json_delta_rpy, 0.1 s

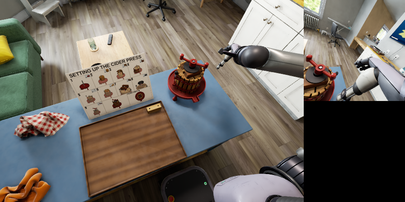R 552 -207 372, 36 11 -93, 66 -73 17, 81, tips 13 -11 103, 18 89 104, 3 89 105, -11 90 103. Base. Camera 202 254 850, 46 -17 -87, -35 -94 0

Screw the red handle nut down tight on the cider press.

{"done": true}
